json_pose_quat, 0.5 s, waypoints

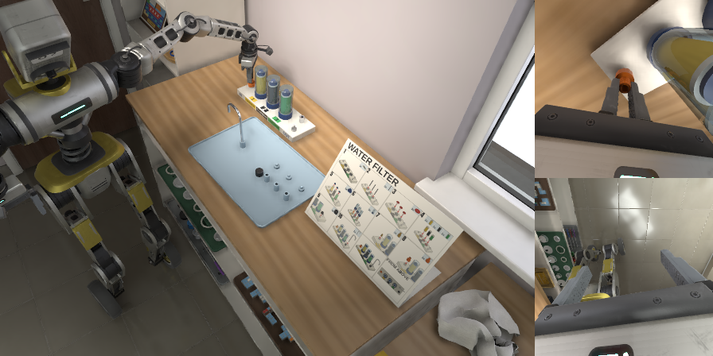R 288 -283 298, 0 0 -100, 0 -100 0, 110. L 51 773 76, 0 -1 -100, 52 -86 0, 16. Base. Camera 1129 -305 1111, -45 50 -74, 74 67 0
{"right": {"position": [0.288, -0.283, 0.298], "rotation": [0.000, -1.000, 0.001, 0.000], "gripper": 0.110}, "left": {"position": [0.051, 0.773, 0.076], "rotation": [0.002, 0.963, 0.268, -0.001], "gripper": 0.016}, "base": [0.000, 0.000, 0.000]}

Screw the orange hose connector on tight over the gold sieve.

{"left": {"position": [0.050, 0.777, 0.076], "rotation": [0.000, 0.988, -0.158, 0.000], "gripper": 0.007}}
